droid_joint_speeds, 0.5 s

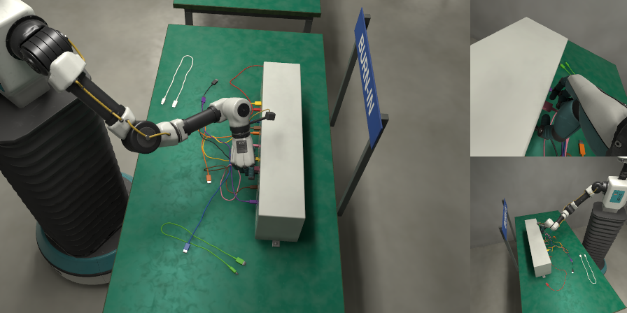R joints 9 42 70 5 -98 136, 307 -661 108, 15 -22 -96, -82 -57 0, 19, tips 17 23 107, 17 70 107, 7 44 69, -10 41 60, -22 40 55. Torso joints 439. Base. Camera -388 -1089 1344, 46 34 -82, 62 -78 3

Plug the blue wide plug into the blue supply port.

[-0.32, 0.08, 0.44, 0.05, -0.10, 0.31, 0.84, 0.000, 0.002, 0.000, 0.000, 0.000, 0.000, 0.000, -0.001, 0.008, 0.000, -0.001, 0.012, -0.001, 0.000, 0.002, 0.000, 0.000, 0.000, 0.000]
